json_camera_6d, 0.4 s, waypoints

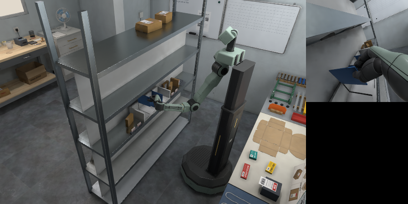R -36 -25 2162, -68 7 73, 59 -53 61, 0, tips 19 47 149, 30 66 150, 8 65 149, -13 52 67. Base. Camera 1440, 1 -81 -58
{"arm": {"position": [-0.036, -0.025, 2.162], "rotation": [-0.429, -0.845, -0.320, 0.591, -0.531, 0.608], "gripper": 0.000, "thumb": [0.019, 0.047, 0.149], "index": [0.030, 0.066, 0.150], "middle": [0.008, 0.065, 0.149], "ring": [-0.013, 0.052, 0.067]}, "base": [0.000, 0.000, 0.000]}

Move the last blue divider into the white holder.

{"arm": {"position": [-0.033, 0.005, 2.190], "rotation": [-0.370, -0.869, -0.328, 0.593, -0.493, 0.637], "gripper": 0.000, "thumb": [0.019, 0.062, 0.143], "index": [0.029, 0.058, 0.147], "middle": [0.007, 0.058, 0.146], "ring": [-0.013, 0.051, 0.068]}, "base": [0.000, 0.000, 0.000]}
